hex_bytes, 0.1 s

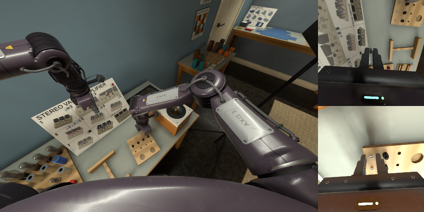R -90 651 293, 0 100 -1, 56 -1 -83, 23. L -303 415 299, 0 100 0, 56 -1 -83, 8. Base. Head 0 52. Camera 1507, 0 79 61, 100 0 0

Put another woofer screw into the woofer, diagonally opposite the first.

800800800800800800CAB800800800800800800FFF800800800800800
